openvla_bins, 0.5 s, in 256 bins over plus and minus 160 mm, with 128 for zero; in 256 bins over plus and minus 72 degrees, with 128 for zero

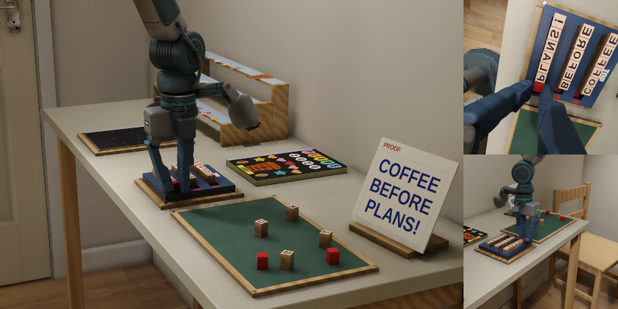R -95 56 1414, 0 96 29, 91 -12 39, 15. Camera 502, 0 -95 -30

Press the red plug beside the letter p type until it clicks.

129 124 127 129 128 128 84
